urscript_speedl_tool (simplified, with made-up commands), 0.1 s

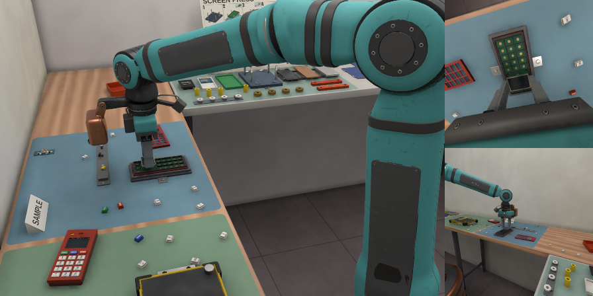R -179 511 856, 0 100 0, 27 0 -96, 43. Camera 1372, 0 49 87, 100 0 0

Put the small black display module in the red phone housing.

speedl(in_tool([0.005, -0.006, 0.025, 0.00, 0.00, 0.00]), a=5)
rq_move(165)
